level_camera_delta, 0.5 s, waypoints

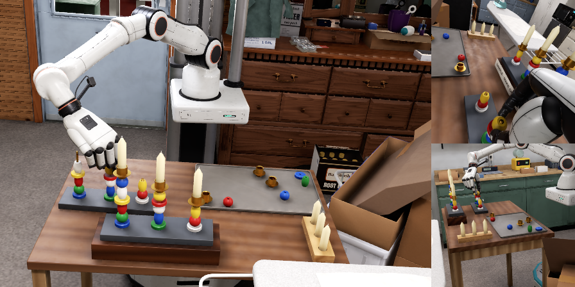R -248 740 1272, 16 97 20, 78 0 -63, 12, tips 22 43 176, 22 88 178, 10 64 89, -15 61 80, -31 60 72. Camera 874, 4 45 89, 100 -8 0

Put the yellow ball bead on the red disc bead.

R500503500499500500488t500503499i501497499m500500500r500500499l501500500
